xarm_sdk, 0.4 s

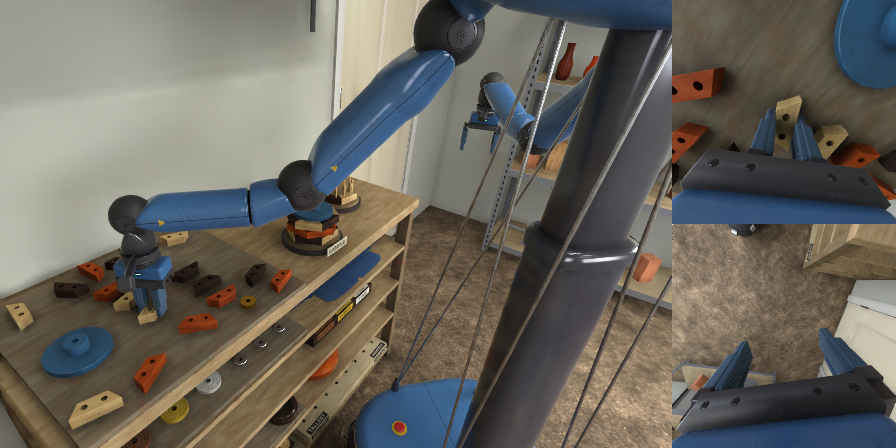R 636 -260 175, 0 0 -100, 46 89 0, 94. L 109 769 27, 0 0 -100, 27 96 0, 25. Base. Camera -589 555 613, 84 -21 -49, -21 -98 5
right.set_servo_cartesian([636.3, -260.5, 175.4, 180.0, 0.1, 152.5])
right.set_gripper_position(850)
left.set_servo_cartesian([109.1, 768.9, 26.6, -180.0, 0.0, 164.2])
left.set_gripper_position(225)
base.move(0.0, 0.0, 0.0)

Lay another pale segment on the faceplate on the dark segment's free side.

right.set_servo_cartesian([636.5, -260.4, 175.3, 180.0, 0.1, 152.5])
left.set_servo_cartesian([135.1, 749.3, 64.2, -179.9, 0.1, 165.0])
left.set_gripper_position(0)
base.move(0.1, -0.1, 0.0)
